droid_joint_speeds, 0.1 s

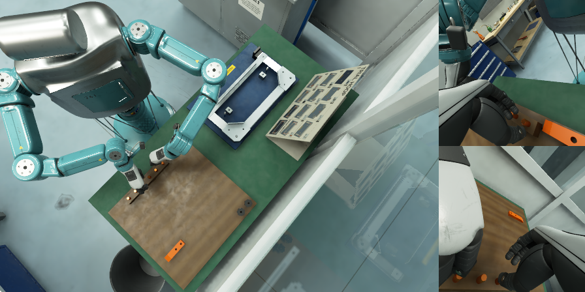R joints 89 12 -91 98 44 -88 92, 521 5 105, 0 1 -100, 100 -8 0, 25, tips 15 27 124, 21 67 125, 4 67 125. L joints 94 44 -96 99 113 -55 -50, 464 116 106, 0 0 -100, 8 100 0, 24, tips 15 -27 125, 21 -67 126, 4 -66 125. Torso joints 284. Base. Camera 743 256 1201, -21 9 -97, 40 92 0

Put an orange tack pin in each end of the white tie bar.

[0.00, -0.02, 0.00, -0.02, 0.00, -0.01, 0.00, 0.74, 0.000, 0.000, 0.000, 0.000, 0.000, 0.000, 0.000, 0.000, 0.000, -0.01, 0.02, 0.00, 0.01, 0.01, 0.00, -0.02, 0.74, 0.000, 0.000, 0.000, 0.000, 0.000, 0.000, 0.000, 0.000, 0.000, 0.000, -0.013, -0.036, -0.08]
